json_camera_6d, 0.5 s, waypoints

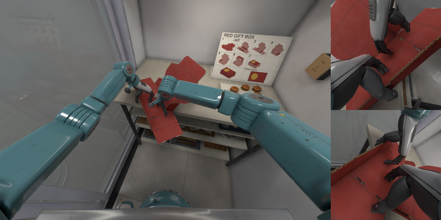R -18 -7 628, 14 71 69, -40 -60 69, 83, tips 15 -2 124, 21 95 126, 4 96 125. L -130 -57 670, -22 66 72, -89 16 -42, 60, tips 15 -8 124, 21 -80 125, 4 -84 125. Base. Head 0 50. Camera 1304, 0 -64 -77
{"right": {"position": [-0.018, -0.007, 0.628], "rotation": [-0.905, 0.376, -0.202, -0.403, -0.600, 0.691], "gripper": 0.083, "thumb": [0.015, -0.002, 0.124], "index": [0.021, 0.095, 0.126], "middle": [0.004, 0.096, 0.125]}, "left": {"position": [-0.130, -0.057, 0.670], "rotation": [0.392, 0.734, -0.555, -0.893, 0.157, -0.422], "gripper": 0.060, "thumb": [0.015, -0.008, 0.124], "index": [0.021, -0.080, 0.125], "middle": [0.004, -0.084, 0.125]}, "base": [0.000, 0.000, 0.000], "head": [-0.001, 0.881]}

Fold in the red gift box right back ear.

{"right": {"position": [-0.017, -0.001, 0.635], "rotation": [-0.903, 0.379, -0.202, -0.401, -0.580, 0.709], "gripper": 0.088, "thumb": [0.015, -0.002, 0.125], "index": [0.023, 0.104, 0.123], "middle": [0.004, 0.097, 0.125]}, "left": {"position": [-0.133, -0.047, 0.683], "rotation": [0.392, 0.734, -0.555, -0.892, 0.156, -0.424], "gripper": 0.061, "thumb": [0.015, -0.011, 0.125], "index": [0.021, -0.089, 0.126], "middle": [0.004, -0.085, 0.126]}, "base": [0.000, 0.000, 0.000], "head": [-0.001, 0.881]}
